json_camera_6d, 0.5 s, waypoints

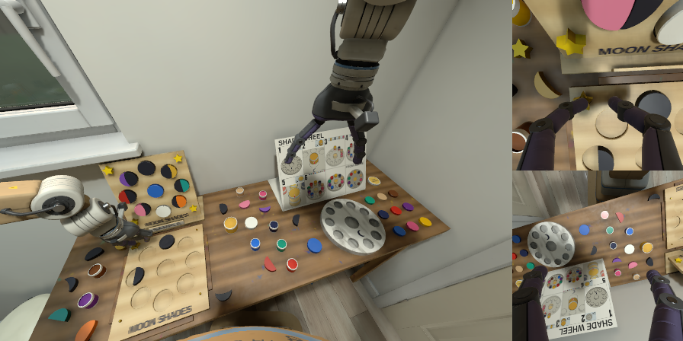R 144 -26 365, 0 73 69, -100 -1 1, 126, tips 0 -74 146, 0 74 147. L -402 243 587, -6 58 81, 96 -19 20, 25, tips 0 22 146, 0 -20 146. Base. Camera 622, 0 -73 -69
{"right": {"position": [0.144, -0.026, 0.365], "rotation": [-0.008, 0.687, -0.726, -1.000, -0.005, 0.007], "gripper": 0.126, "thumb": [0.000, -0.074, 0.146], "index": [0.000, 0.074, 0.147]}, "left": {"position": [-0.402, 0.243, 0.587], "rotation": [-0.271, -0.793, 0.545, 0.961, -0.189, 0.202], "gripper": 0.025, "thumb": [0.000, 0.022, 0.146], "index": [0.000, -0.020, 0.146]}, "base": [0.000, 0.000, 0.000]}

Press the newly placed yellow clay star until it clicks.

{"right": {"position": [0.144, -0.026, 0.365], "rotation": [-0.009, 0.688, -0.726, -1.000, -0.006, 0.006], "gripper": 0.126, "thumb": [0.000, -0.074, 0.146], "index": [0.000, 0.074, 0.147]}, "left": {"position": [-0.401, 0.251, 0.594], "rotation": [-0.270, -0.794, 0.545, 0.961, -0.188, 0.202], "gripper": 0.028, "thumb": [0.000, 0.022, 0.146], "index": [0.000, -0.023, 0.148]}, "base": [0.000, 0.000, 0.000]}
